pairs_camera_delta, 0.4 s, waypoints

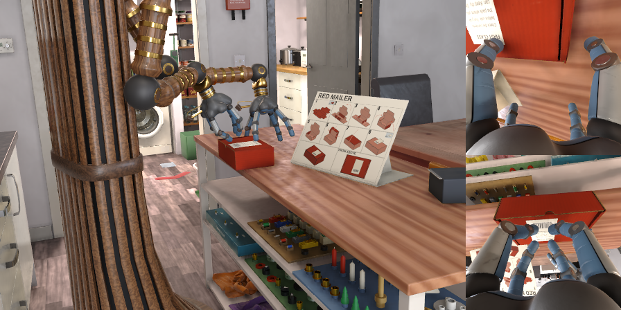R -3 -84 1952, 48 79 38, 42 -59 70, 34, tips 0 -27 179, 27 0 179, 0 27 179, -27 0 179. L 150 -73 2109, 15 99 -7, -83 17 53, 195, tips 0 110 179, 108 -1 179, 0 -110 179, -110 0 179. Base. Camera 512, -5 -97 -24

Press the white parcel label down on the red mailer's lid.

R: position x=+0 y=-1 z=-1 grip=-1 thumb thumb_x=+0 thumb_y=+0 thumb_z=+0 index index_x=+1 index_y=+0 index_z=+1 middle middle_x=+0 middle_y=+0 middle_z=+0 ring ring_x=+0 ring_y=+0 ring_z=+0 | L: position x=+0 y=+10 z=+0 rotation rx=+3.1 ry=-0.4 rz=-1.6 thumb thumb_x=+0 thumb_y=+0 thumb_z=+0 index index_x=-7 index_y=+3 index_z=+3 middle middle_x=+0 middle_y=+0 middle_z=+0 ring ring_x=+0 ring_y=+0 ring_z=+0 | base forward=+0 left=+0 turn_left=+0.0
